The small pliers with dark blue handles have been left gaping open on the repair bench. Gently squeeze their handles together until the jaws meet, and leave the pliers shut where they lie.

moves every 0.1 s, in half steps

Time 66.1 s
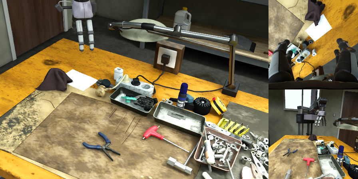C534 R463618502500600500467500595126t518426647i518574647m482574647r482426647e440557511

hold
R503500486499504499500t500506500i500494500m500494500r500506500
R508500463496512493500t500512500i500489500m500489500r500511500
R515500439494522489500t500511500i500489500m500489500r500511500
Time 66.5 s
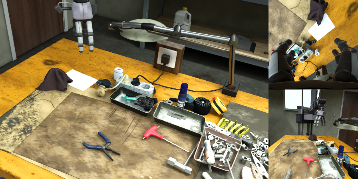C534 R465618497503600498473503596114t518435647i518565647m482565647r482435647e440557509

R520498421491530486500i500497500m500497500r500503500
R522496409493532484500t500505502i500490502m500490502r500510502
R524496405493532484500t500496500i500498500m500498500r500502500
R524496405493534484500t500500499i500498499m500498499r500502499
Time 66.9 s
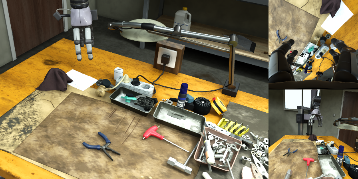C534 R470617478513599492497509600105t518438648i518558648m482558648r482442648e440557496

R524496402496536484500t500501499
R524494400496534484500t500507501i500492501m500492501r500508501
R525494398497534486500t500518501i500474500m500474500r500526500
R525494398499536487500t500500499i500501499m500501499r500499499
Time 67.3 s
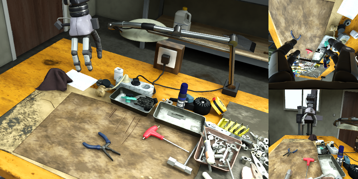C534 R476616456521597485524509597079t518450648i518545648m482545648r482455648e442557481

R527494400500534489500i500509499m500509499
R527494400500534489500r500485499
R527494394501536487500
R525496395503536489500
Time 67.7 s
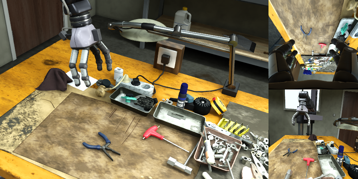C534 R481615434525595481549505587102t518441646i518558647m482558647r482441647e446557464

R527496397503536492500
R524498411503530494500
R520498429504524496500
R510498459503514497500
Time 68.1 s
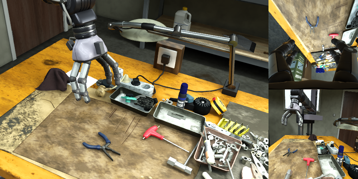C534 R486615416524595479566500575102t518441646i518559647m482559647r482441647e452557447

hold
hold
hold
hold
R500502500
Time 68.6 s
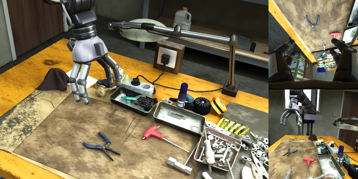C534 R486615416524595478567500575102t518441646i518559647m482559647r482441647e453557445

R500508500e500508500
R500520500e500520500
R500532500e500532500
R500544500e501540499
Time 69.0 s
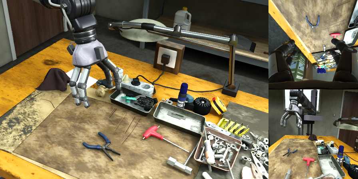C534 R486619416524595478566500575102t518441646i518559647m482559647r482441647e453561445

R500552500e503544497
R501558499e507544496
R500558500e506544497
R500556500e501544499
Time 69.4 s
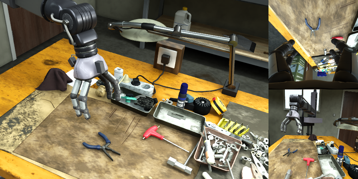C534 R486629416523595479566500575102t518441646i518559647m482559647r482441647e453570445

R500556500e500546500
R500554500e500544500
R500556500e500544500
R500554500e500544500
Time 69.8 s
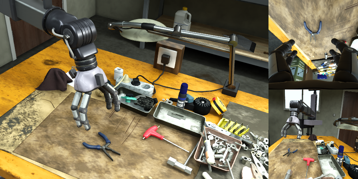C534 R486639416523595479566500575102t518441646i518559647m482559647r482441647e453581445

R500556500e501544499
R500554500e500544500
R500556500e501544499
R500554500e500544500
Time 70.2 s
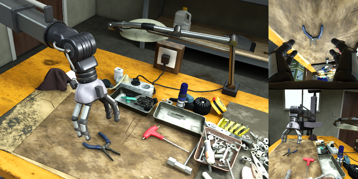C534 R486649416523595479566500575102t518441646i518559647m482559647r482441647e453590445

R500550500e499544501
R500538500e496542504
R500522500e497524503
hold
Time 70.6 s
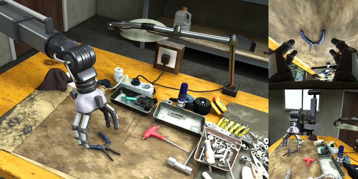C534 R486657416524595478566500575102t518441646i518559647m482559647r482441647e453599445

hold
hold
hold
hold
R500506500
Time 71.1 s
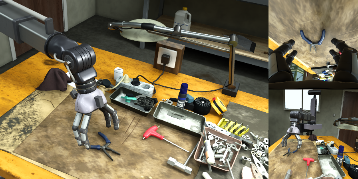C534 R486657416524595478566500575102t518441646i518559647m482559647r482441647e453598445

R500518500e500518500
R500530500e500530500
R500532500e499532501
R500520500e499520501
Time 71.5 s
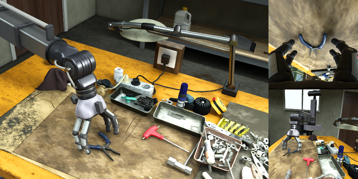C534 R486662416524595478566500575102t518441646i518559647m482559647r482441647e453604445

hold
hold
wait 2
R499500501t500505501i500498500m500498500r500503500
R497500503t500511501i500492500m500492500r500508500
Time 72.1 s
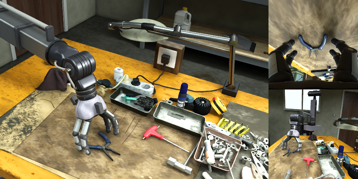C534 R486662416524595478566500575101t518442647i518558647m482558647r482441647e453604445

Rt500512500i500489500m500489500r500511500
Ri500489500m500489500r500512500
Rt500504500i500489500m500489500r500512500
Rt500503500i500489500m500489500r500512500
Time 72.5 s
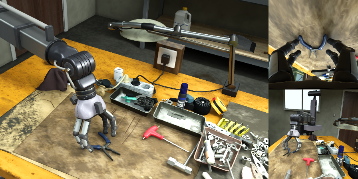C534 R486662416524595478566500575076t518454647i518546647m482546647r482455647e452604446

Rt500504500i500489500m500489500r500512500
Rt500495500i500501500m500488500r500512500
Rt500494500m500488500r500512500
Rt500501499i500497499m500498499r500501499
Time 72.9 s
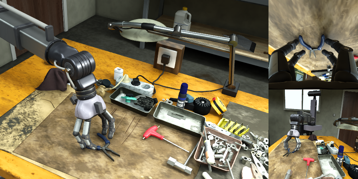C534 R486662416524595478566500575075t518451647i518542647m482532647r482469647e452604446

Rt500509499i500488498m500496498r500504498
Rt500503500i500499500m500497500r500503500
Rt500501500i500501500m500496500
Rm500496501r500503501
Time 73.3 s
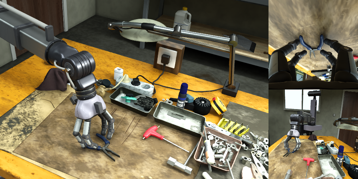C534 R486662416524595478566500575067t518455646i518538647m482528646r482473646e452604446

Rt500504500i500494499m500498499r500502499
Rt500509500i500487499m500492498r500508498
Rt500505500i500496500m500499500r500501500
Rt500502500i500498500m500498500r500502500
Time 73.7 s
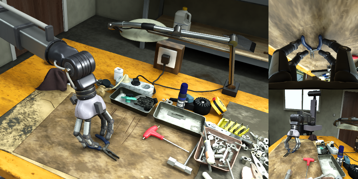C534 R486662416524595478566500575055t518461646i518532646m482523645r482478645e452604446

Rt500503499i500496499m500495499r500505499
Rt500503500
Rt500506500i500492499m500492499r500508499
Rt500506499m500494499r500506499
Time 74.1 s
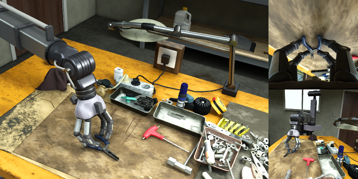C534 R486662416524595478566500575050t518463646i518530645m482518645r482483645e452604446

Rt500506499i500493499m500495499r500505499
Rt500506499i500494499m500495499r500504499
Rt500505500i500494500m500496500r500504500
Rt500505500i500493499
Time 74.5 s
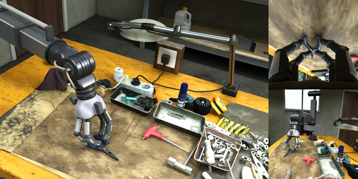C534 R486662416524595478566500575044t518467646i518527646m482512644r482488644e452604446

Rt500506500m500498500
Ri500492499m500498500r500502500
hold
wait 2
R500500500499498499500t500503499i500496499
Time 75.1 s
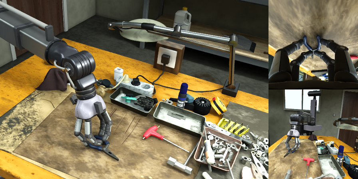C534 R486662416524595478566500575043t518467646i518526646m482509644r482491644e452604446

R500498500497498497500t500501500i500499500
Rt500499500i500501500m500501500r500499500
Rt500498500i500502500m500502500r500498500
Rt500498500i500502500m500503500r500497500
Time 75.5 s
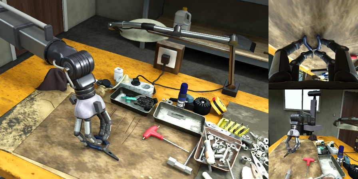C534 R486662416526594477566500575047t518465646i518528646m482510644r482490644e451604446

Rt500497500i500503500m500504500r500496500
Rt500492500i500509500m500514501r500486501
R500492500t500488500i500513500m500526502r500474502e499494501
R500478500t500484500i500517500m500531502r500469502e499480501
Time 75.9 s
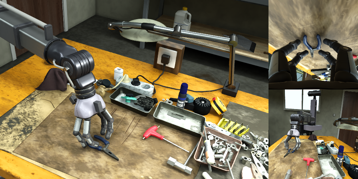C534 R486661416526594477566500575067t518455647i518538646m482528646r482472646e451604446

R500462500t500483500i500518500m500529501r500471501e499464501
R500450500t500485500i500519500m500524500r500476500e496456504
R500442500t500484500i500519500m500521500r500479500e493454507
R500442500t500485500i500518500m500519500r500480500e494454506
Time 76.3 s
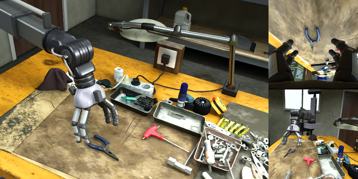C534 R486651416527593476566500575112t518434647i518561647m482559647r482441647e451595447

R499444501t500490500i500516500m500518500r500482500e496456504
R500444500t500496500e497456503
R500444500t500498500i500504500e499456501
R500450500e501456499
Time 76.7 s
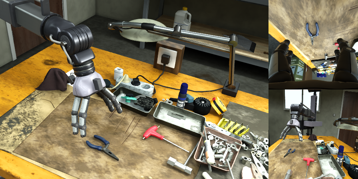C534 R486641416527593476566500575126t518426647i518574647m482574647r482426647e451585447

R500460500e504456496
R500476500e504474496
hold
hold
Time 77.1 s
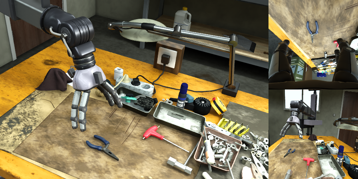C534 R486637416526594477566500575126t518425647i518574647m482574647r482426647e451579446

hold
hold
hold
hold
